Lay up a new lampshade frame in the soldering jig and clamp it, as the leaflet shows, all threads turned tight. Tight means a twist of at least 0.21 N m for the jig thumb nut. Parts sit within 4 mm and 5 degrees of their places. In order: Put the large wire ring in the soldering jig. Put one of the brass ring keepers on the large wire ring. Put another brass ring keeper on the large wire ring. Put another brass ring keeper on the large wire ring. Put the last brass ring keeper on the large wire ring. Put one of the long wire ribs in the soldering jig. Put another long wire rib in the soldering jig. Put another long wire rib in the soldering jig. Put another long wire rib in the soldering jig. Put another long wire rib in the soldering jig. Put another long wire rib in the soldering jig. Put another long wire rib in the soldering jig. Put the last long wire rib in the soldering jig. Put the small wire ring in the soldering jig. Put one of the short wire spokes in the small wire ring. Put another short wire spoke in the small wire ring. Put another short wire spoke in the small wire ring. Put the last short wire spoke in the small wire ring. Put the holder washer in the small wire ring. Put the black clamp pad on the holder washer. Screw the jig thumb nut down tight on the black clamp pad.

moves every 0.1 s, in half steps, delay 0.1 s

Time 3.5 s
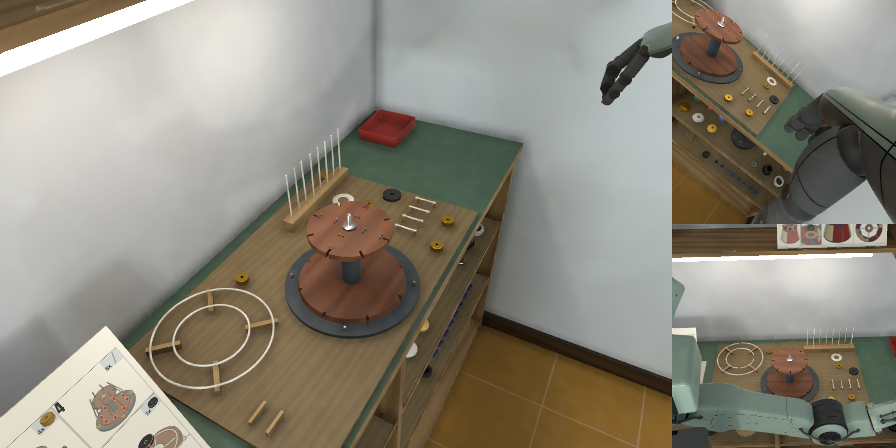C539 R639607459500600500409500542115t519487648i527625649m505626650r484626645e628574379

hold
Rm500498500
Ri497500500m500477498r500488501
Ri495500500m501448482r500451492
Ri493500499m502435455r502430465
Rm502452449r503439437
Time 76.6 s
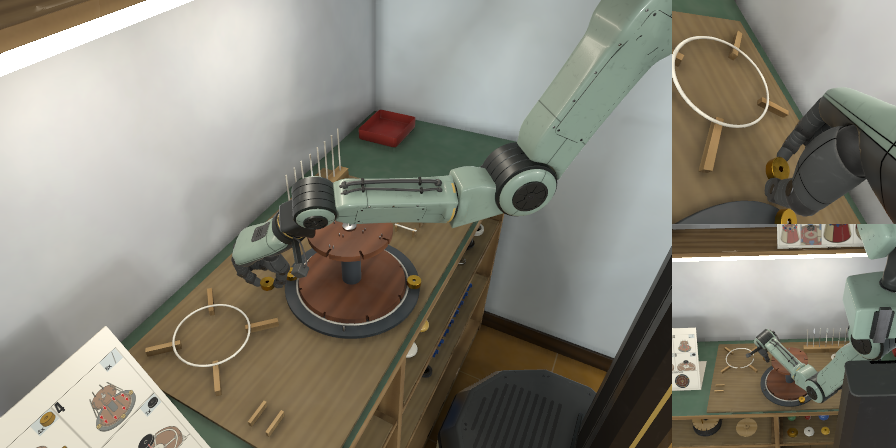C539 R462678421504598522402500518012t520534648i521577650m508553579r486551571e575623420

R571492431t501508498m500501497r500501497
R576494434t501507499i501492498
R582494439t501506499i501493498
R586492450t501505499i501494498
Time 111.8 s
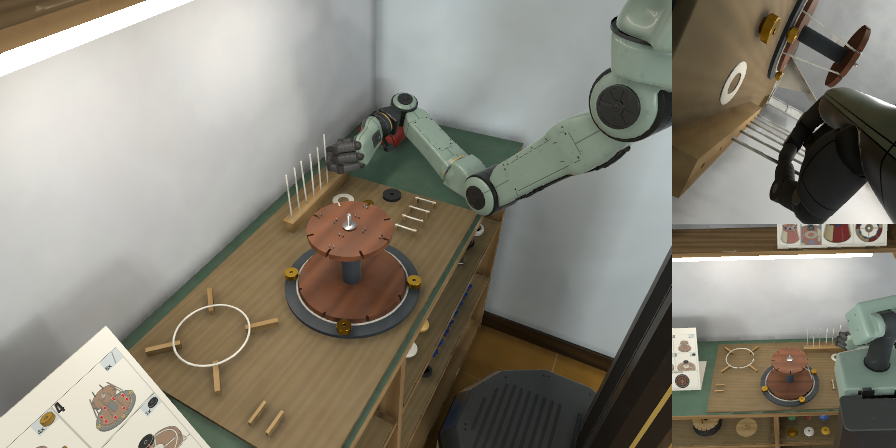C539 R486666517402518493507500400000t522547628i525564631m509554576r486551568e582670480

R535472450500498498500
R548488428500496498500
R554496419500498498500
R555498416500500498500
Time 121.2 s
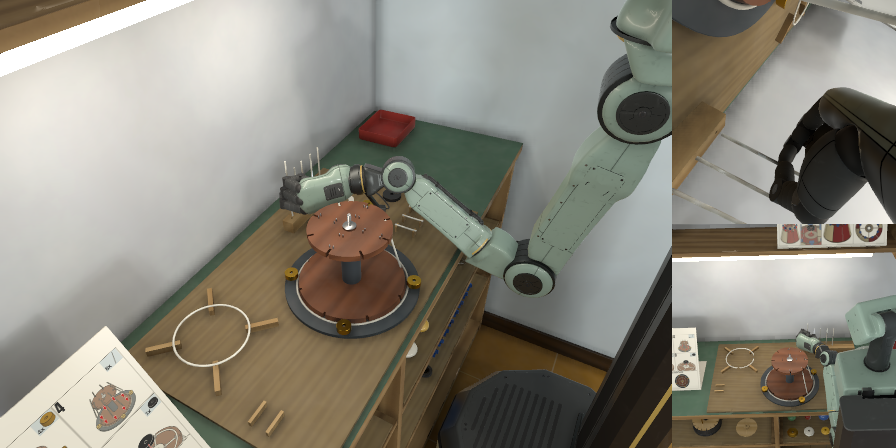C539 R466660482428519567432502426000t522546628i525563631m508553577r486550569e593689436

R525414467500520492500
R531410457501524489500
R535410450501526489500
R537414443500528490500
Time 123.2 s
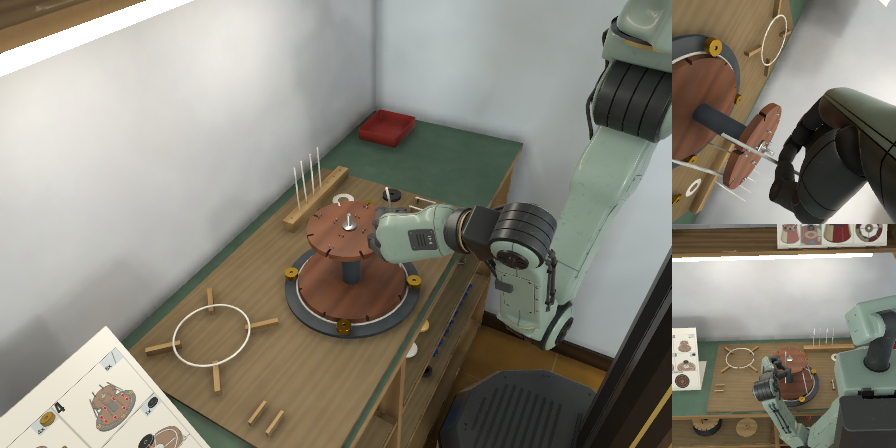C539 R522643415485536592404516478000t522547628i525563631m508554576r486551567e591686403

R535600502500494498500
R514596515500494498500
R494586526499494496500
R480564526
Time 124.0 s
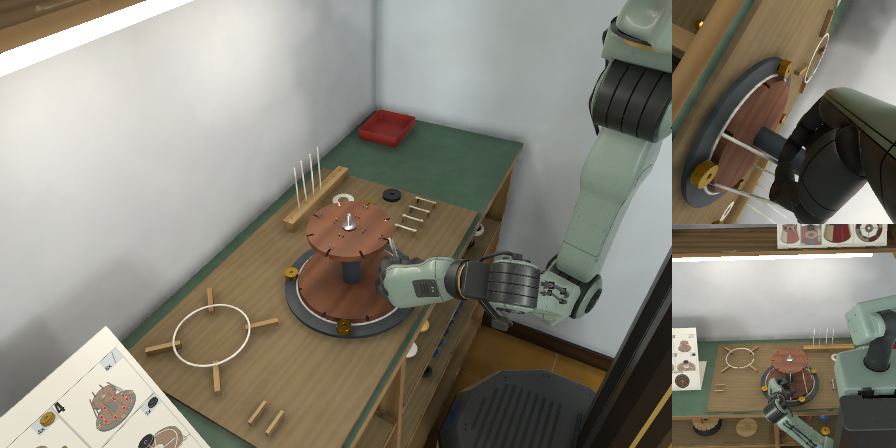C539 R522670421481536591405518473000t522547628i525563631m508554576r486551567e611691423

hold
hold
hold
R493498504500500502500
R487496507
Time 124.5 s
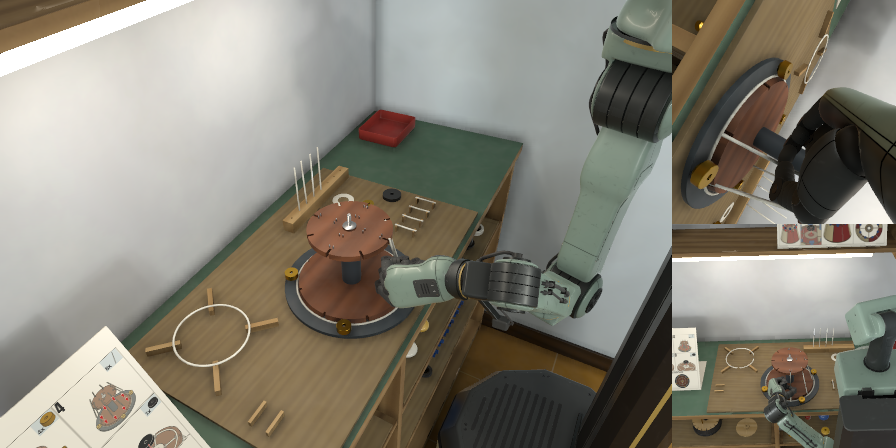C539 R522670421481536591405518473000t522547628i525563631m508554576r486551567e611691423

R485496508
R485500508
R491506504
R499512502
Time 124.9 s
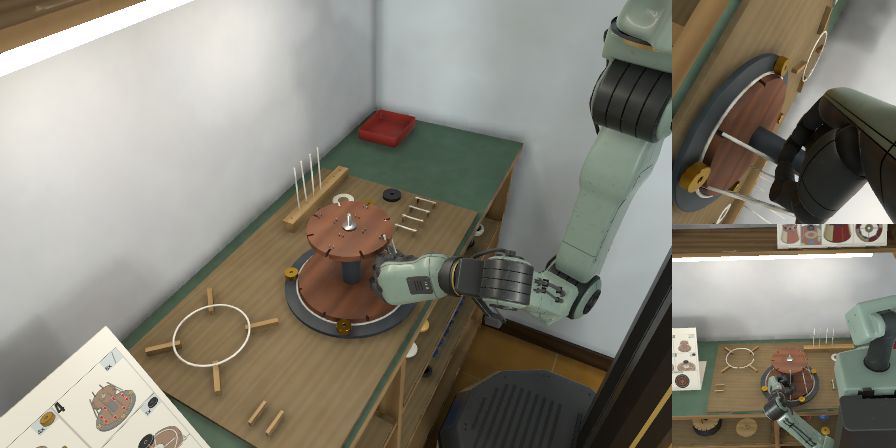C539 R519669422481536591405518473000t522546628i525562631m508554576r486551567e610691423

hold
hold
hold
Rt501504498i501497498
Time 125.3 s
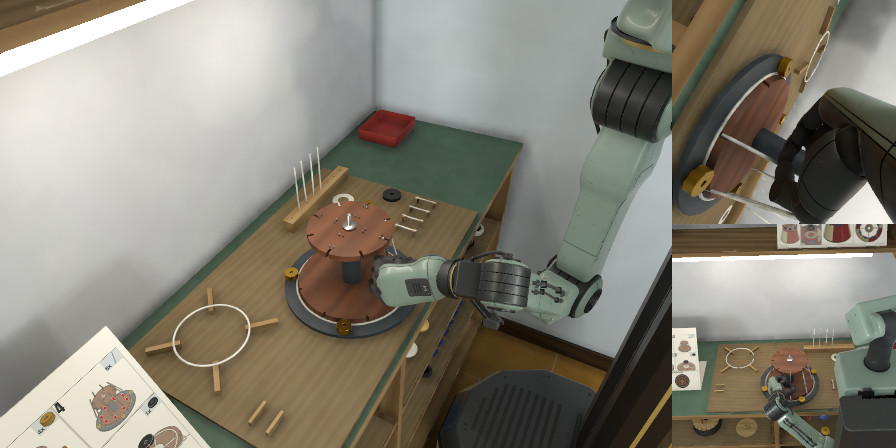C539 R519671422481536591405518473000t522546628i525562631m508554576r486551567e611691424

Rt500501499i500499499
Rt500499500i500501500
hold
Rt500499500i500501500
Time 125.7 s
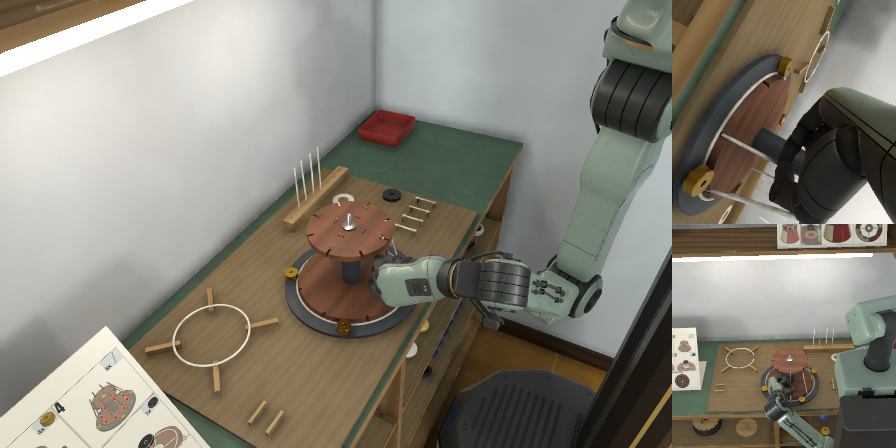C539 R519671422481536591405518473000t522546628i525563631m508554576r486551567e611691424

R500500500t500498500i500502500
Rt500496500i499503500
Rt500493500i499509500m500499504r500499504
Ri499509500m500498508r500499506
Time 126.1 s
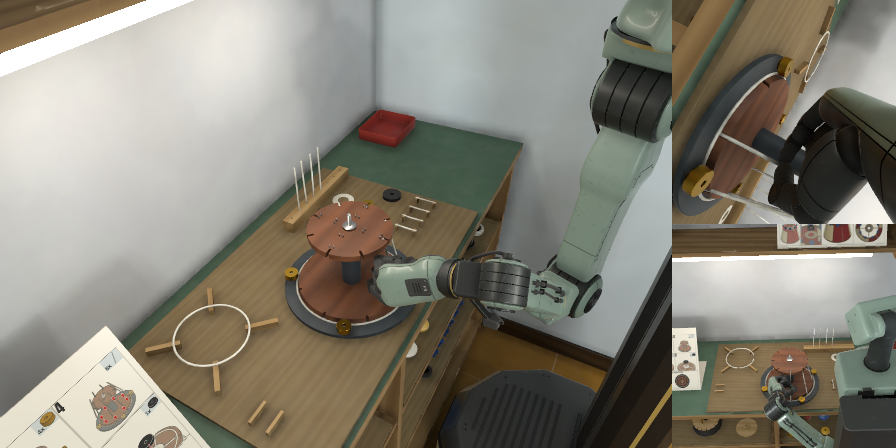C539 R519671422481536591405518473000t522542628i525567631m508554577r486551568e611691424

Rm500498509r500499508
Rt500500501m500500508r500499507
Rm500500506r500499506
Rr500499504
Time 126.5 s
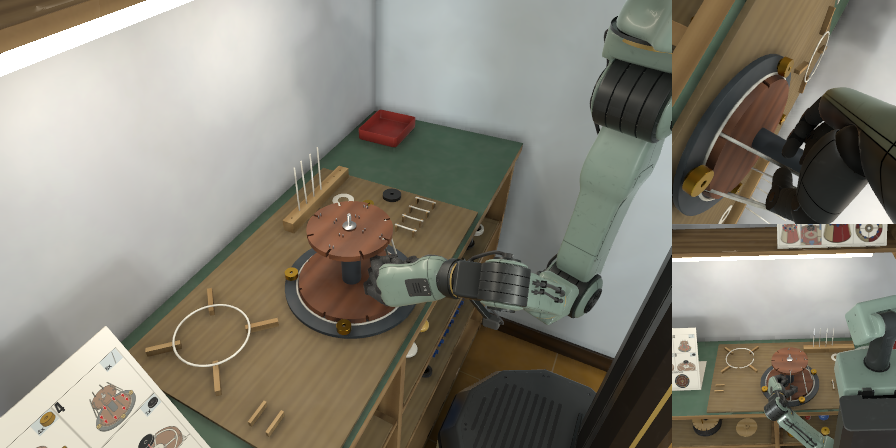C539 R519671422481536591405518473005t522539629i524574631m508552587r486549577e611691424

hold
R501500496
R505496480
R507488463
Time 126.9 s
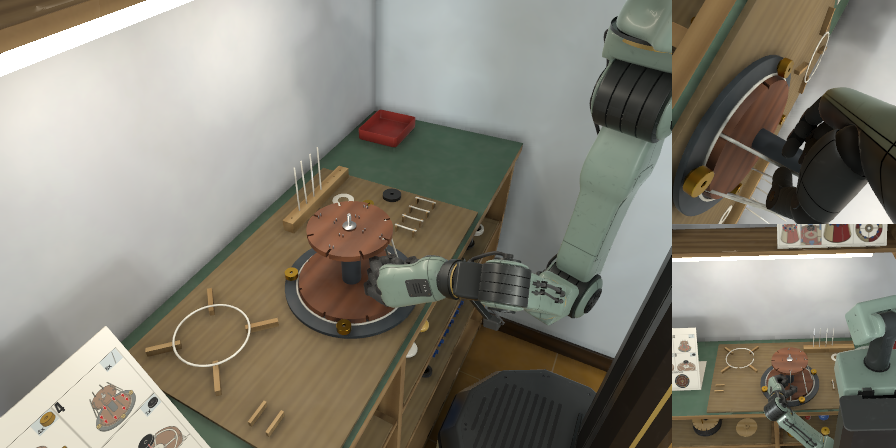C539 R519670421481536591405518473004t522539629i524574631m508552589r486549579e610691423

R507470447500502502500
R502450440500506502500
R486426458500510502500
R470410487499510502500
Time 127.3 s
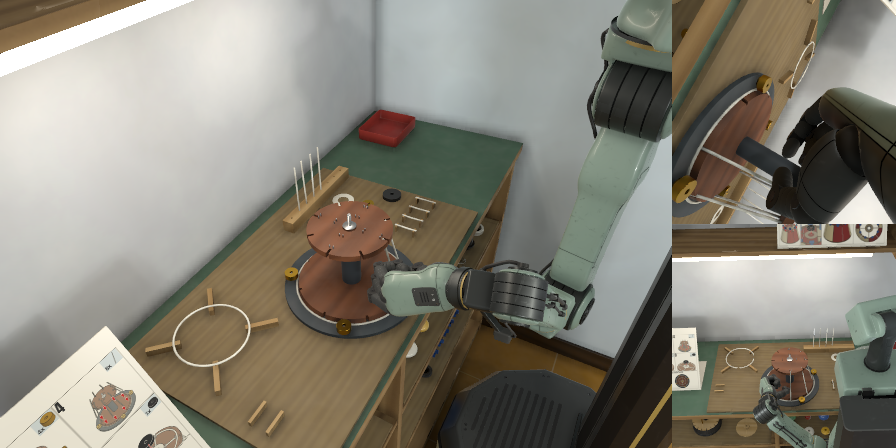C539 R519660410483535592404516476004t522539629i524574631m508552589r486549579e600689411

R459408516495508503500
R452414539493504504500
R448424558493500504500
R447434569493496504500
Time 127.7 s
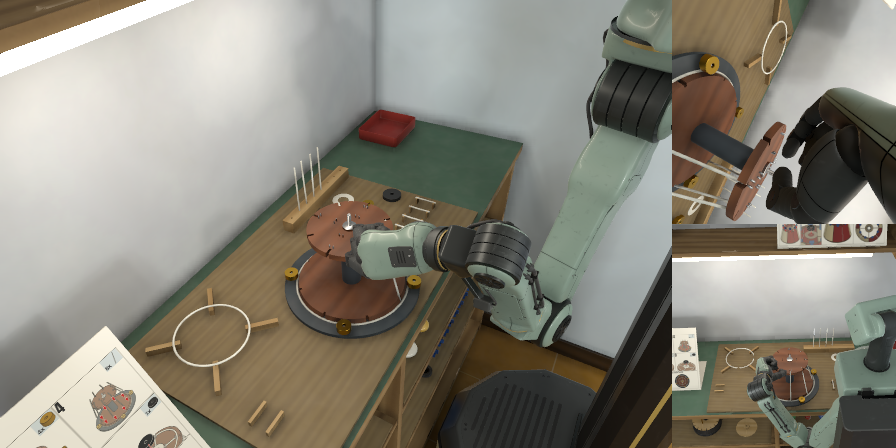C539 R509641417486539591403513479004t522539629i524574631m508552589r486549579e582683401

R447448577491494504500
R447460583491490504500
R449472587491488504500
R452482588491486504500
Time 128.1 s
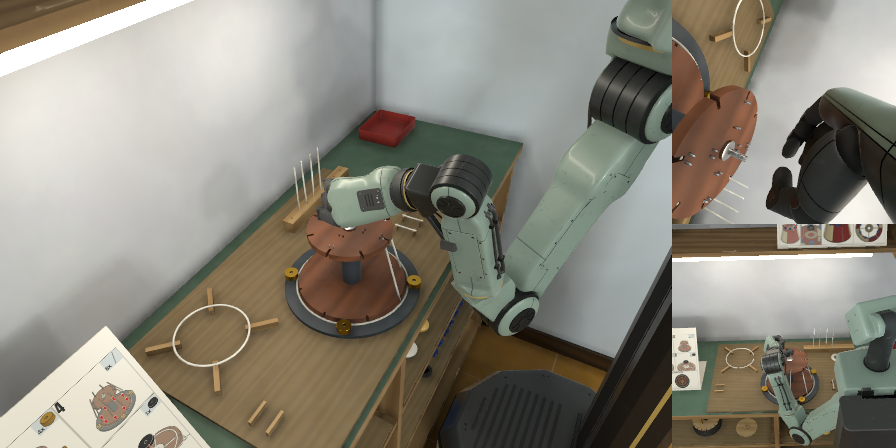C539 R497632435480546587404509473004t522539629i524574631m508552589r486549579e568678408

R454494588491484504500
R456502587493482504500
R456514587495482503500
R458524589495480505500
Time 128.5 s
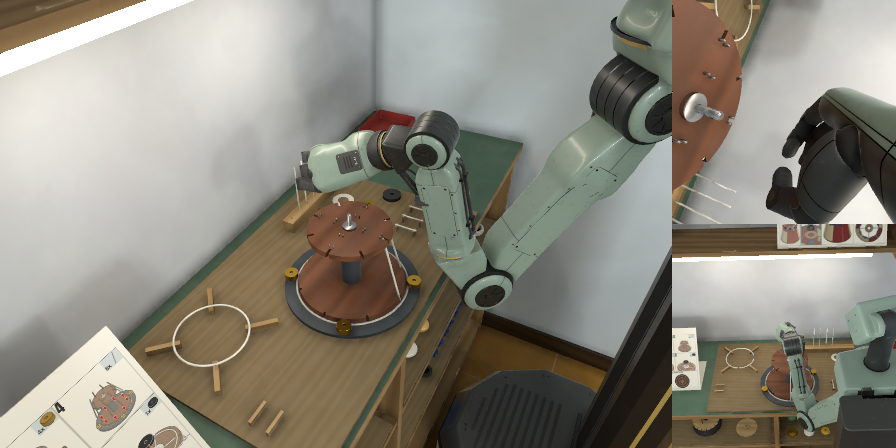C539 R486632454469550581408505461004t522539629i524574631m508552589r486549579e563677423

R462536588497480505500
R464548587500480506500
R466564580504478509500
R471576575507478511500
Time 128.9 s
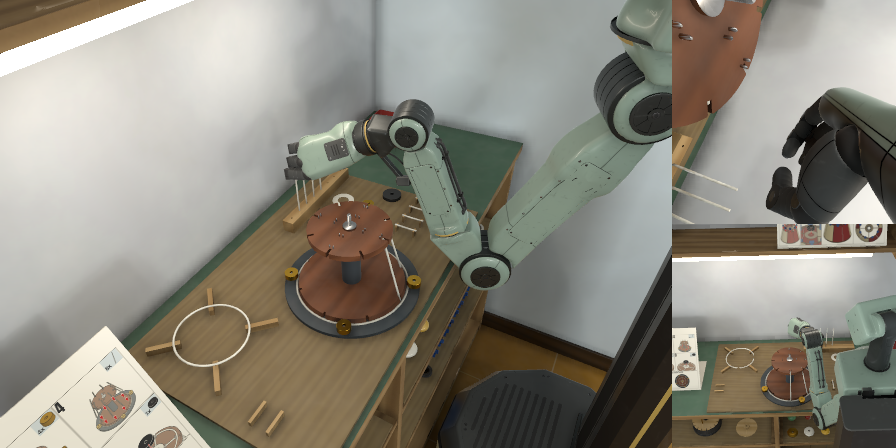C539 R478642472455548575415502448004t522539629i524574631m508552589r486549579e572682437

R479586563512482514500
R487596548516484517500
R495600530521488517500
R501596514523492519500
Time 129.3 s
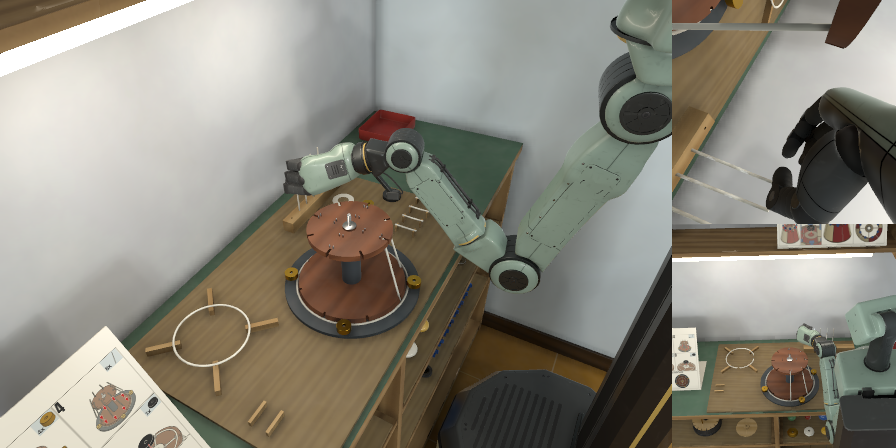C539 R473660484442534574421500439004t522539629i524574631m508552589r486549579e592689436

R503586505521494517500
R495562512516498513500
R484536520510500508500
R478518526
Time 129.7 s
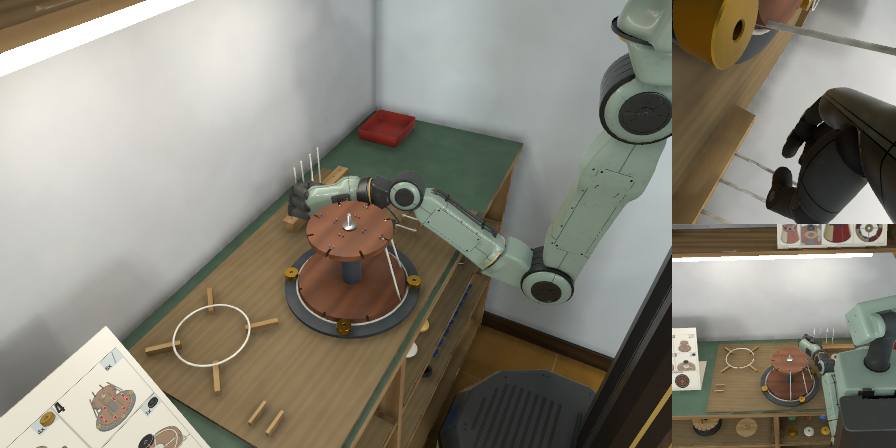C539 R472672487438519576422500437004t522539629i524574631m508552589r486549579e602691432

R480508526
R489500513
R499500502
hold
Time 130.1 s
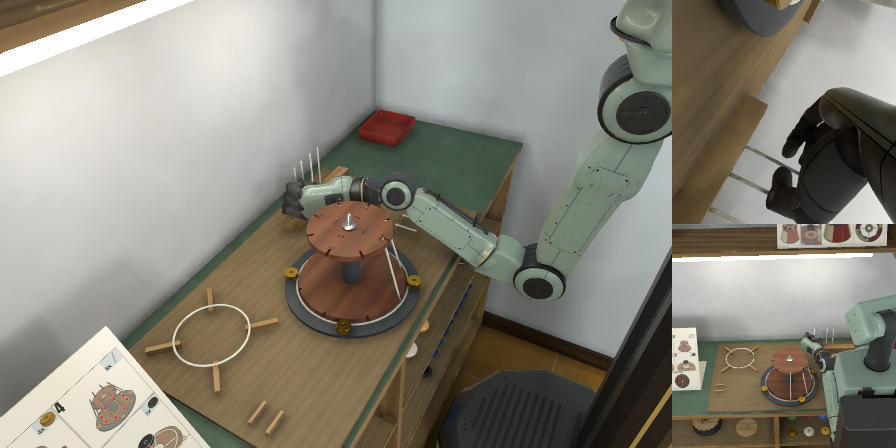C539 R469673491438518576422500437004t522539629i524574631m508552589r486549579e600690434

hold
Rt500502500i500498500
Rt500505500i500495500
hold
Rt500504500i501495500
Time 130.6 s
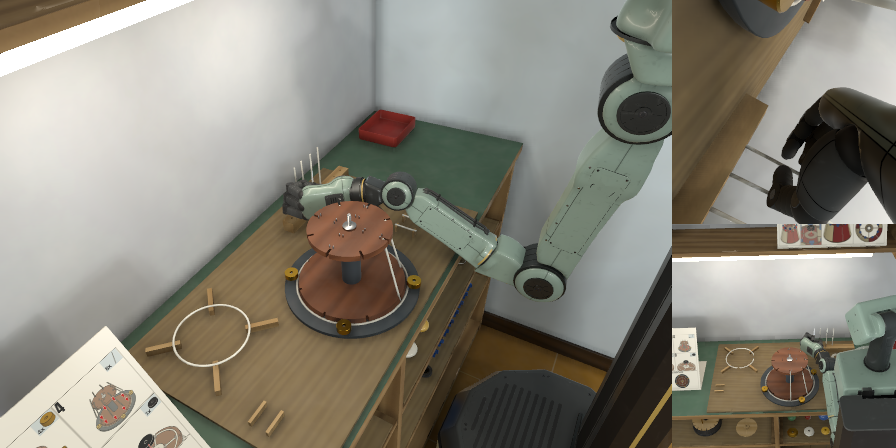C539 R469673491438518576422500437000t522543629i524570631m508552589r486549579e600690433

Rt500503500i501495500
Rt500503500i501495500
Rt500504500i500495500
Rt500504500
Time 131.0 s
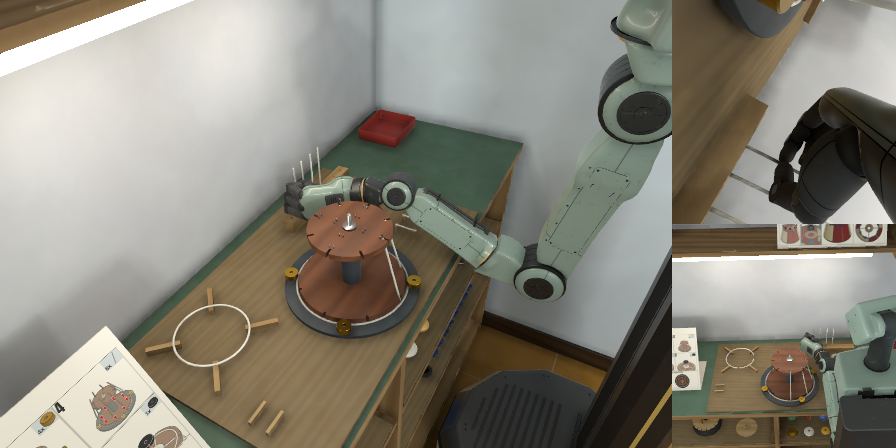C539 R469673491438518576422500437000t522547629i525564631m508552589r486549579e600690433

Rt500500499i500499499
Rt500502498i500497498m500500499r500500499
Rt501503497i501496497m500500497r500500497
Rt501504498m500500496r500500496
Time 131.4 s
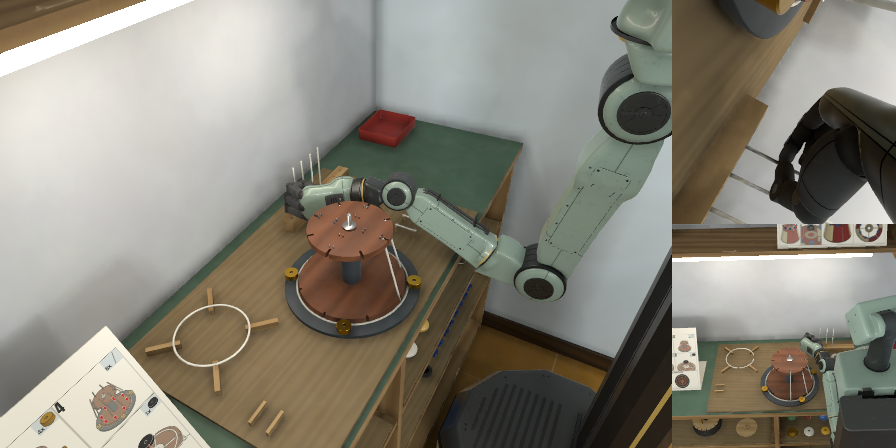C539 R469673491438518576422500437000t522547628i525564631m508552588r486549578e600690433

Ri501495498m500500496
Rt500505498i501495497m500500496r500500497
Ri501494497m500500496r500500497
Rm500500496r500500497
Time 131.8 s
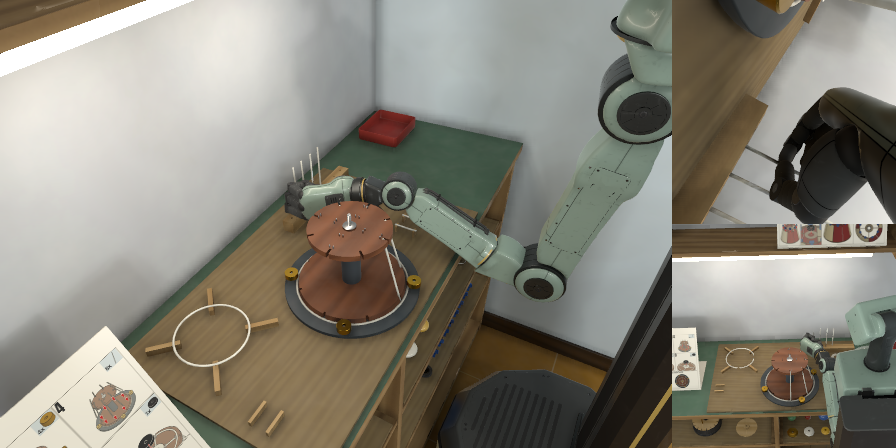C539 R469673491438518576422500437000t522547629i525563631m508552583r486549574e600690433

R500498500m500500496r500501497
R500496498m500500496r500501497
R501488496
R501468498m500501497r500501497
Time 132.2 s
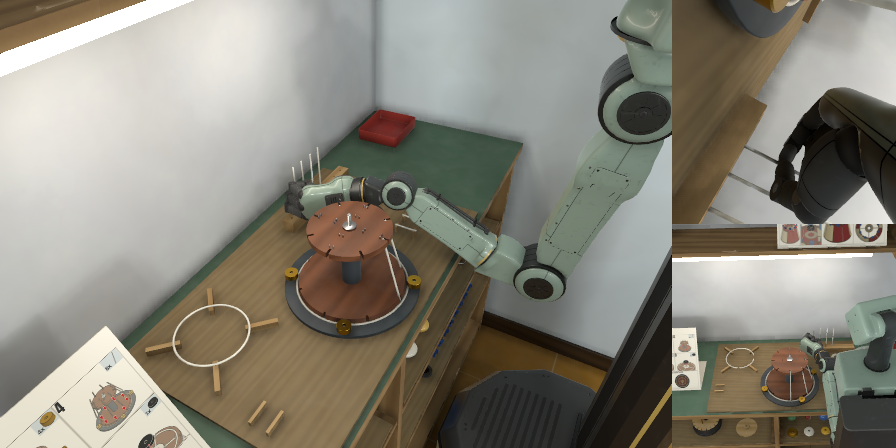C539 R469672490438518576422500437000t522547629i525563631m508552578r486550570e599690433

R500448498
R496436493500498498500
R491430480497494495500m500501499r500501499
R485426456493490487500
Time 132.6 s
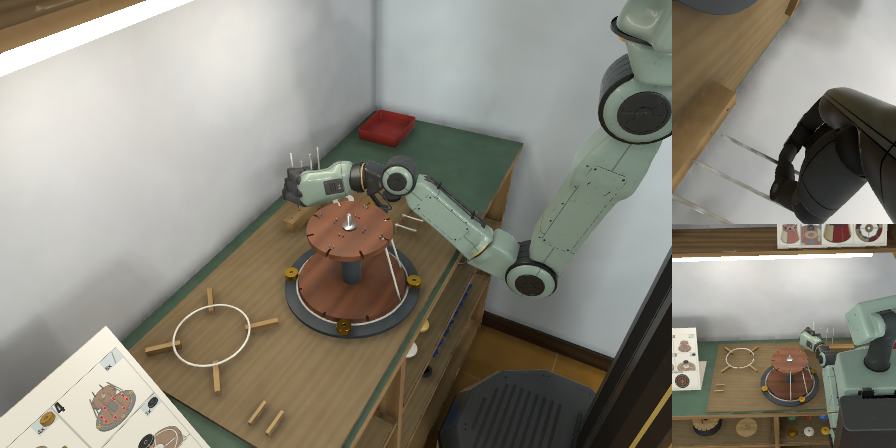C539 R468659488437520575424501435000t522547629i525563631m508553576r486551568e593689436

R480426435490488484500
R478432421489490482500
R480440412489492480500
R485448407487496483500
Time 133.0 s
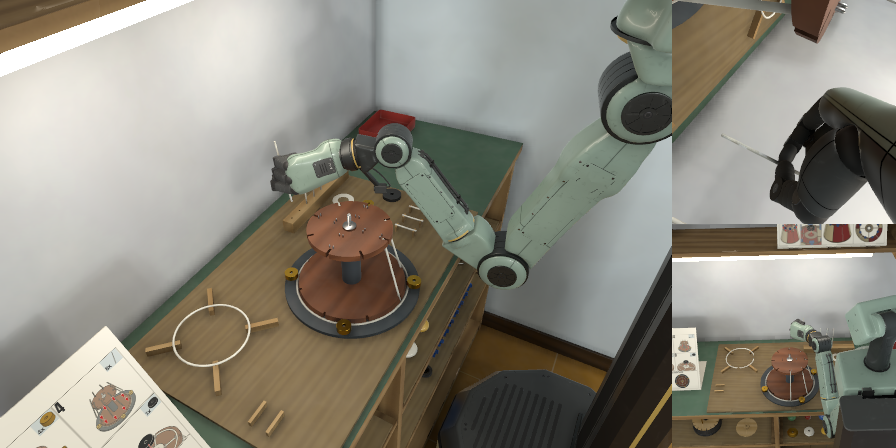C539 R464645471435534568429505429000t522547629i525563631m508554576r486551568e576683438

R490454403488500484500
R496462400488504484500
R502468399488508486500
R509478397487512491500
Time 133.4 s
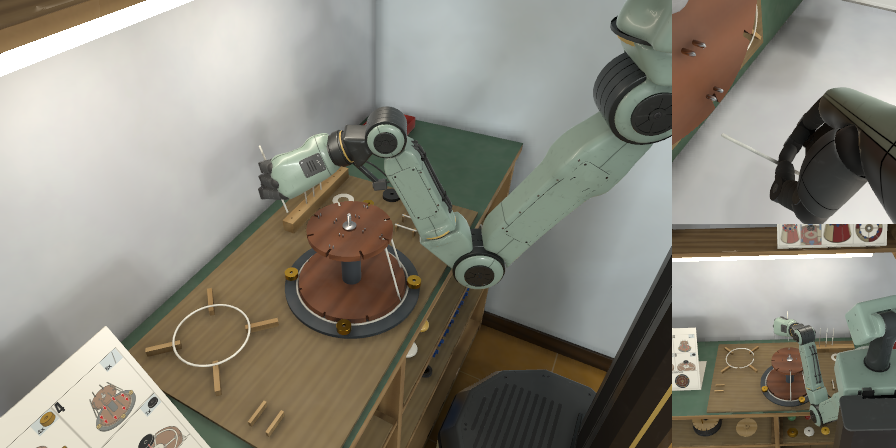C539 R463637449441546566428507431000t522547629i525563631m508554576r486551568e562677431

R517486395488514493500
R526496397490516494500
R535506401491518496500
R543516407494518500500
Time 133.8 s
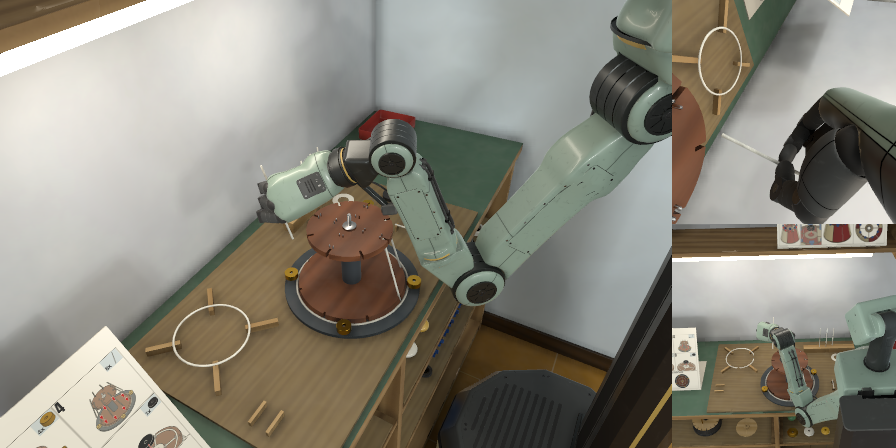C539 R469636427452554569420505440000t522547629i525563631m508554576r486551568e560675416

R551526413497518503500
R559536422497518505500
R566544432500516506500
R573554445502512510500
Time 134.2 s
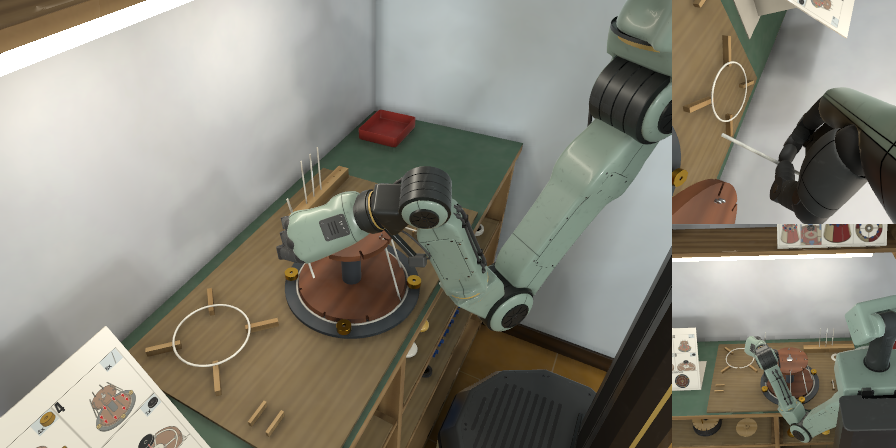C539 R482644409459554573413501451000t522547629i525563631m508554576r486551568e573680406

R576560456505508511500
R577568471507506511500
R575572488509504510500
R567572504508500508500
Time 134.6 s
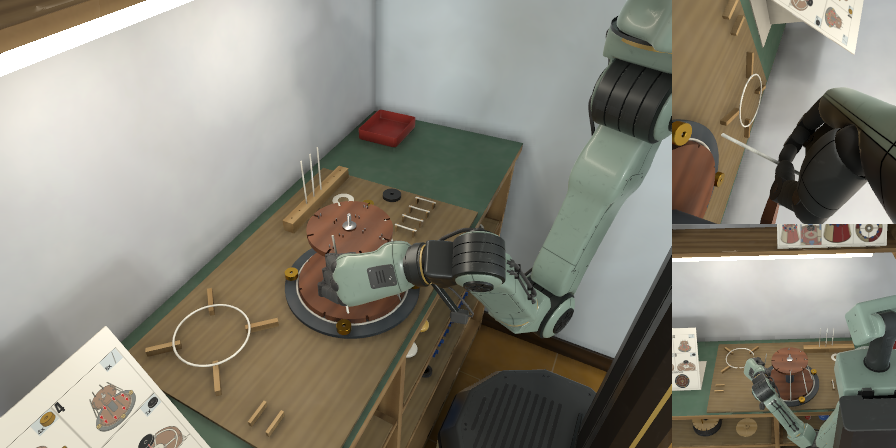C539 R499658403458547578411495455000t522547629i525563631m508554576r486551568e597689412

R552566518508496506500
R528550528
R507532527
R498516515
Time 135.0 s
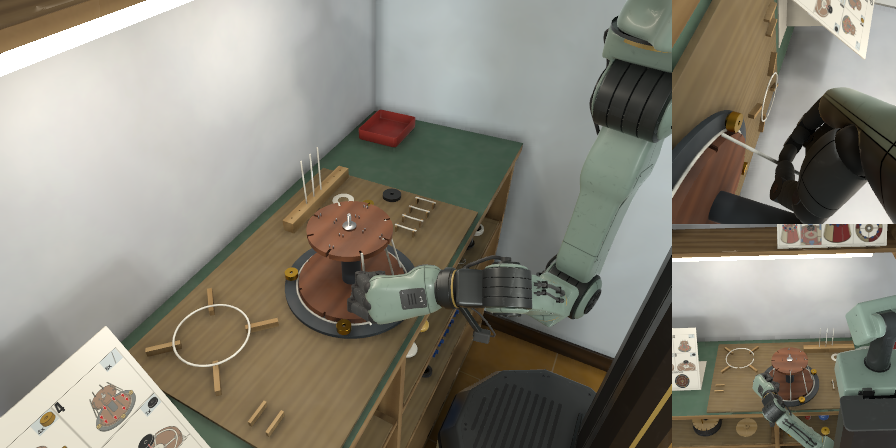C539 R506669408455543578412493453000t522547629i525563631m508554576r486551568e611691424

R497506505
hold
hold
R500500506500500502500
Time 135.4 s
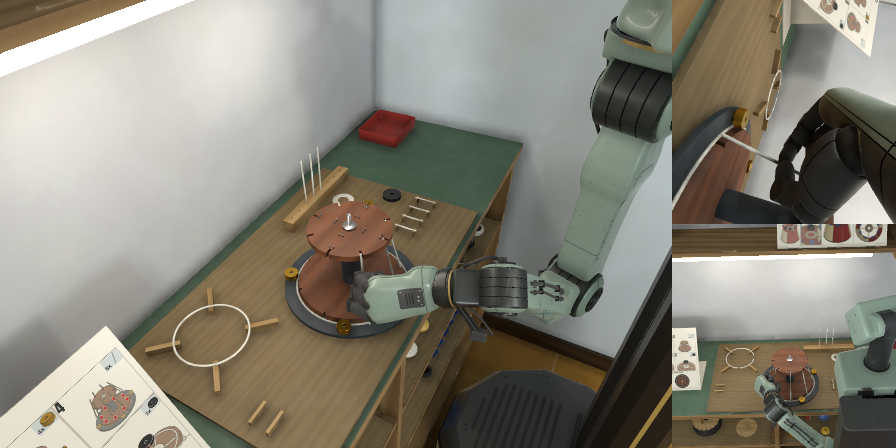C539 R506669408455543579412494453000t522547629i525563631m508554576r486551568e612691424

R497500513501500504500
R498500517
R498500517
R497504511
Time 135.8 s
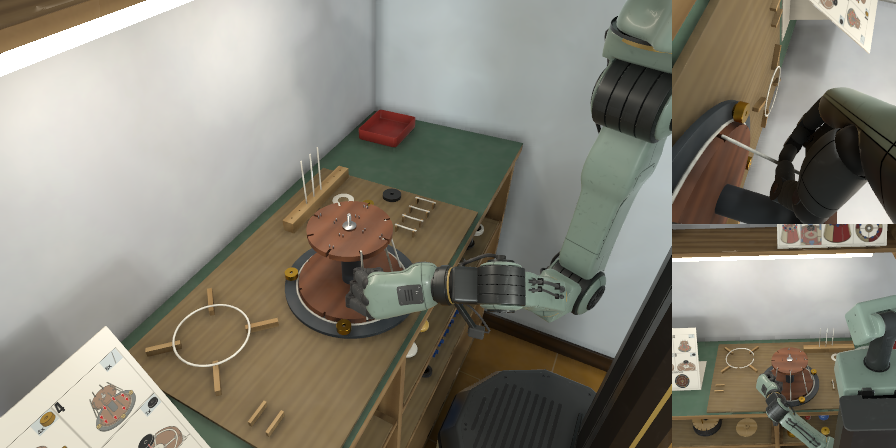C539 R505669412455542579412492453000t522547629i525563631m508554576r486551568e614691426

R499510502
Rt501503499i501495497
R500504500i501496497m500499502r500500501
Rm500499504r500499503
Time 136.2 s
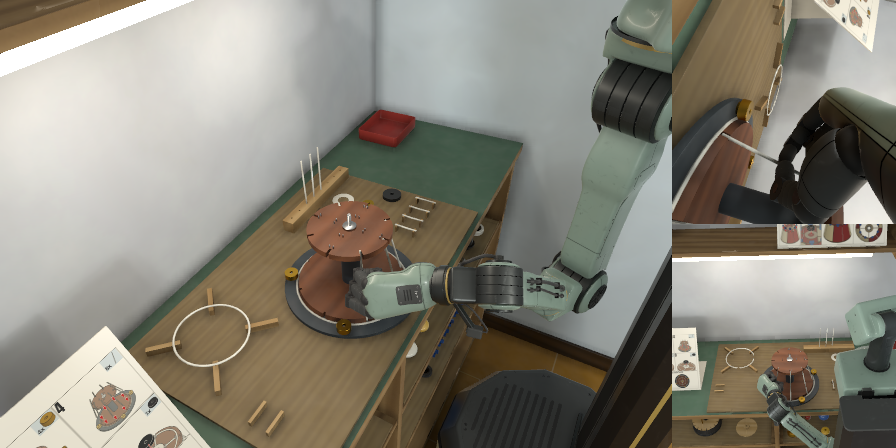C539 R505671412455542579412492453000t522547629i525563631m508554576r486551568e615691427

hold
Rt500502500i500497498
Rt500501500i500499499m500500499r500500499
Rt500499500i500501500m500500498r500501498
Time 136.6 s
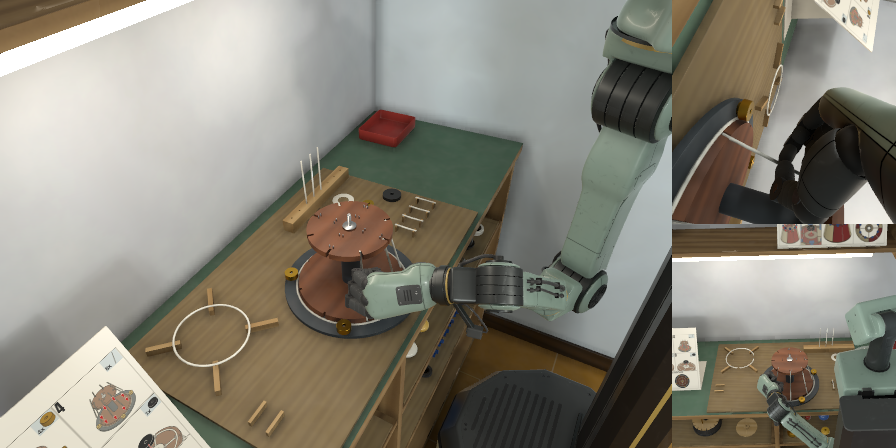C539 R505671412455542579412492453000t522547629i525563631m508553579r486550570e615691427

hold
Rt500498500i500501500m500500498
Rt500497500i500504500m500500502r500499502
Rt500494500i499507500m500499507r500498506
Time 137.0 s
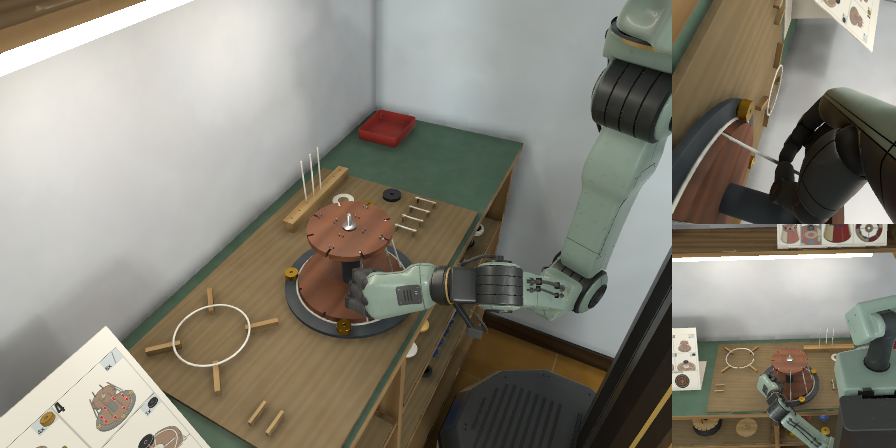C539 R505671412455542579412492453000t522545629i525565631m508553577r486551569e615691427

Rt500493500i499508500m500499508r500497508
Rt500495500i499506500m499500507r500499507
Rt500498500m499500506r500499505
hold
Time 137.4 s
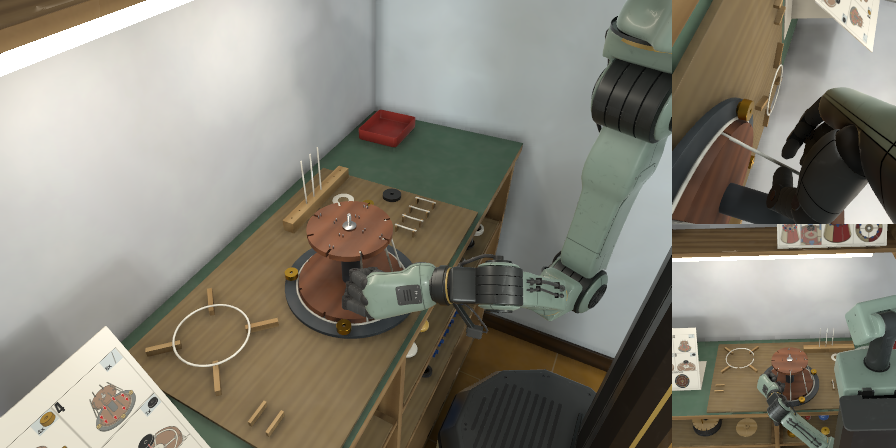C539 R505671412455542579412492453004t522539629i524573631m508552587r486549578e615691427

Rm500500503r500500502
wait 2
R501498498
R508494484
R517488469500502500500
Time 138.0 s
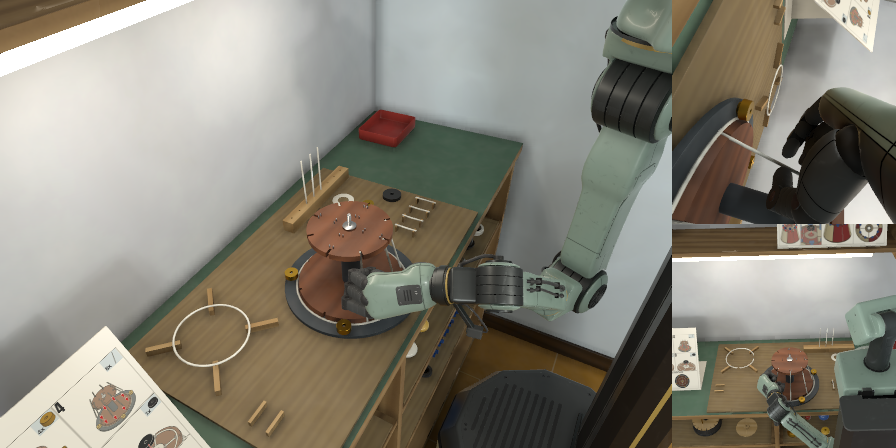C539 R505671411455542579412492453005t522539629i524574631m508552589r486549580e614691426

R518470456500506500500
R511448454501510498500
R490428478503516495500
R471416509502518493500
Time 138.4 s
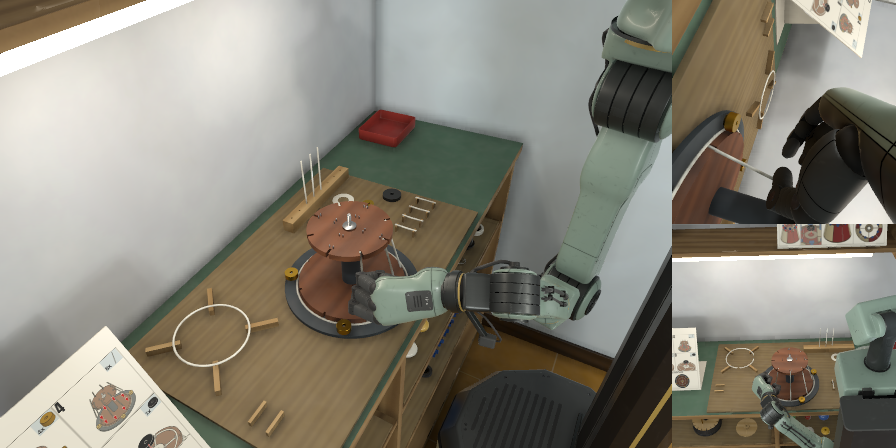C539 R508662403459541581410493458005t522539629i524574631m508552589r486549580e603690415

R460418539500516494500
R459428560499512494500
R461440574497508497500
R463450581497504497500
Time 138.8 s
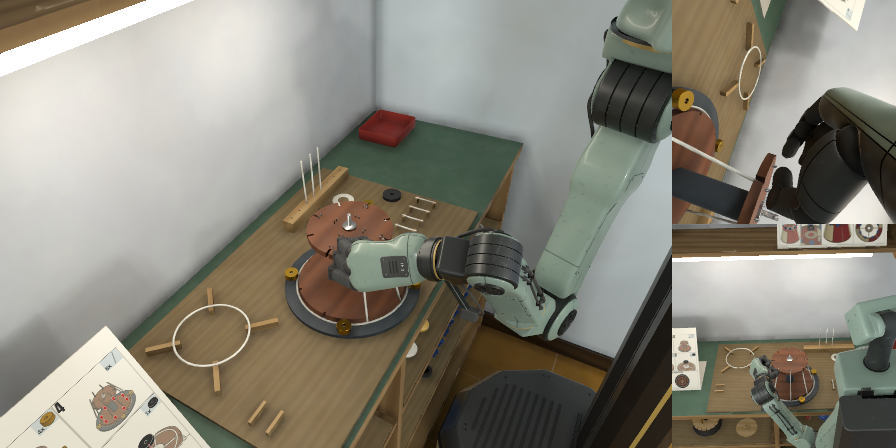C539 R501646413470543585405498468005t522539629i524574631m508552589r486549580e586685406

R464462589497500497500
R465470593498496499500
R468480596500494498500
R473488597500494498500
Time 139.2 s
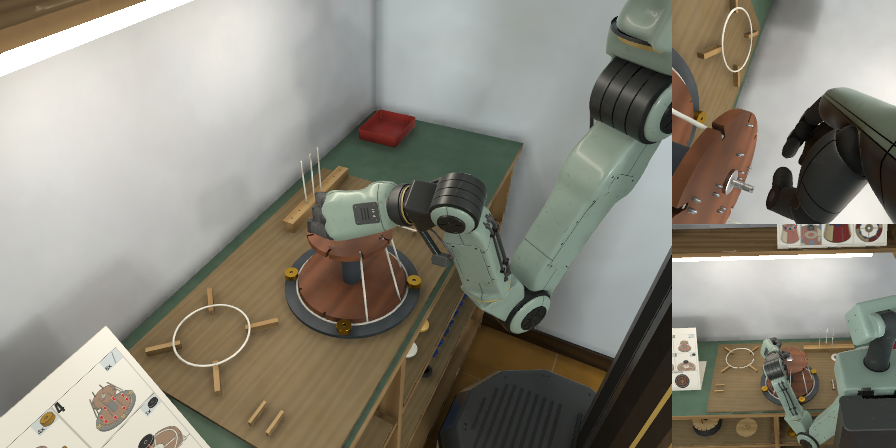C539 R493638432471546584406500467005t522539629i524574631m508552589r486549580e575682413

R475498599498492500500
R475506599500490502500
R477516598502488501500
R479526596502488501500
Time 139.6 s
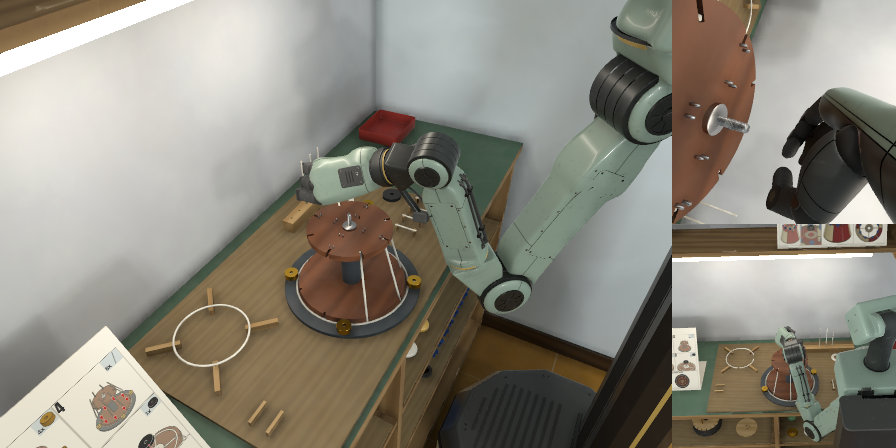C539 R487638454466546582408500461005t522539629i524574631m508552589r486549580e574683425

R480536594503488503500
R481544591505488505500
R484556584510490506500
R486566578512490507500
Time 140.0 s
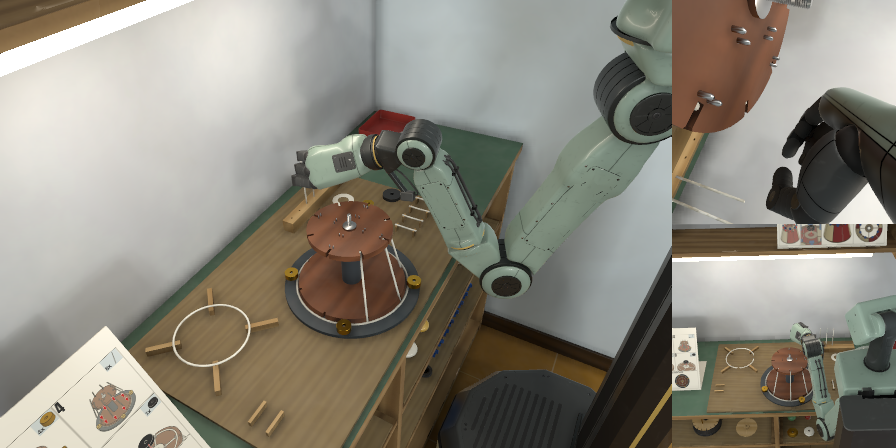C539 R482646475458543580411500454005t522539629i524574631m508552589r486549580e584686434

R487578565515492511500
R487588555519494512500
R488592536524498513500
R490586519524502513500
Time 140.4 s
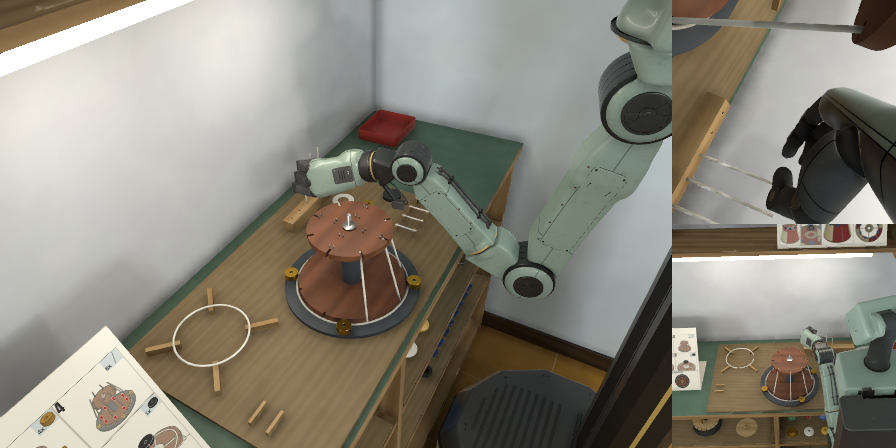C539 R479662489452530582414500450005t522539629i524574631m508552589r486549580e599690433

R487562516517504510500
R481532523510502506500
R479514530505500503500
R481506531
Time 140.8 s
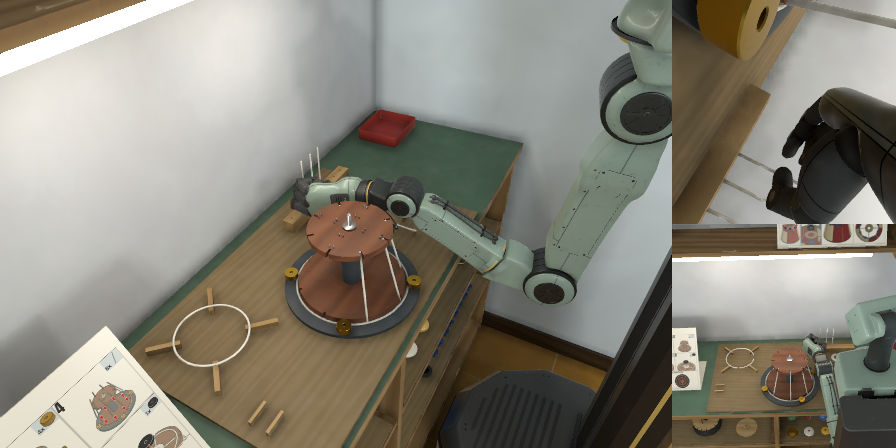C539 R475672494452518586413500452005t522539629i524574631m508552589r486549580e602690432

R488502519
hold
hold
hold
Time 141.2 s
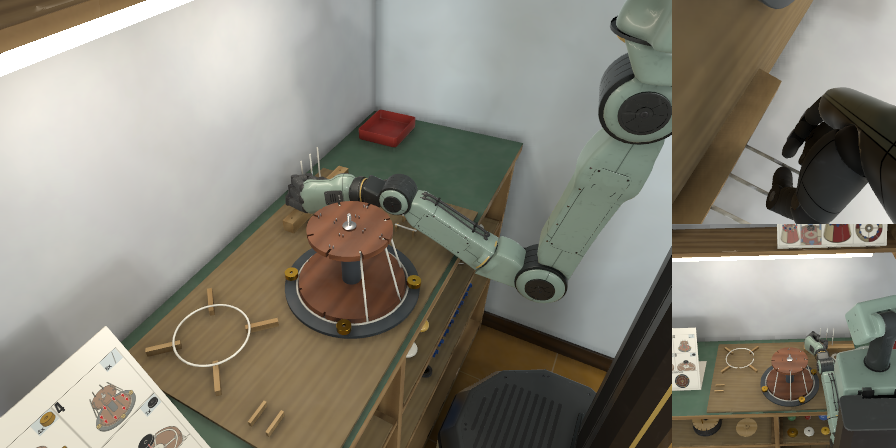C539 R473673498452517586413500451005t522539629i524574631m508552589r486549580e600690433

hold
Rt500503500i500496500
Rt500505500i500495500
Ri501495500
Rt500503500i501494500
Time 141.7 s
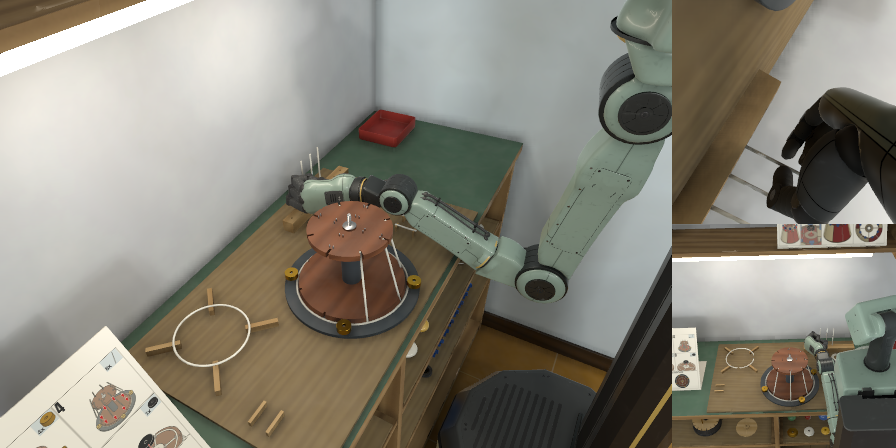C539 R473673498452517586413500451000t522542629i524570631m508552589r486549580e600690433

Rt500503500i501495500
Rt500503500i500495500
Rt500504500i500496500
Rt500504500
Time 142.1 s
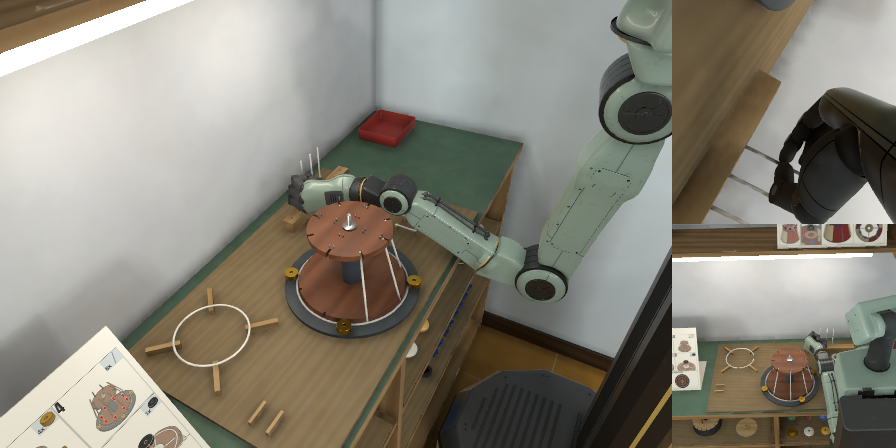C539 R473673498452517586413500451000t522546629i525565631m508552589r486549580e600690433

Rt500500499i500499499
Rt501502498i501497497m500500499r500500499
Ri501496497m500500497r500500496
Rt501503498i501496498m500500496
